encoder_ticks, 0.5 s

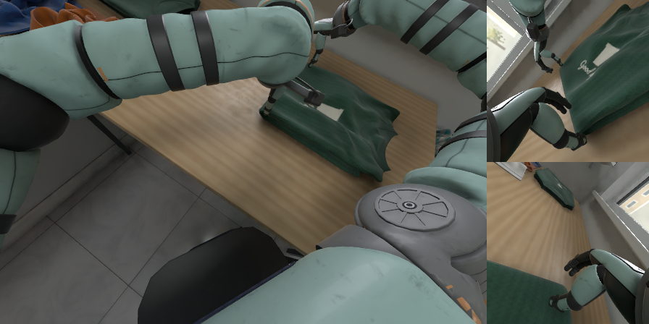R joints 58 101 -36 97 110 -64 32, 577 -452 905, 0 1 -100, 100 8 0, 49, tips 13 9 104, 18 70 105, 3 70 105. L joints 116 6 -67 80 88 -87 80, 446 -260 906, 0 0 -100, -67 74 0, 49, tips 13 -9 104, 18 -71 105, 3 -70 105. Torso joints 115. Base. Head -26 49. Camera 218 -37 1192, 33 -29 -90, -41 -90 13
2705,3202,1637,3152,3305,1324,2413,49,13,9,104,18,70,105,3,70,105,3370,2113,1284,2960,3052,1064,2955,49,13,-9,104,18,-71,105,3,-70,105,115,0,0,2048,1755,2601

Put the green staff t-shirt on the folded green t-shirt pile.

2670,3209,1628,3160,3288,1377,2394,49,13,8,104,18,70,105,3,70,105,3349,2098,1268,2955,3021,1082,2957,50,13,-8,104,18,-71,105,4,-71,105,115,0,0,2048,1755,2601
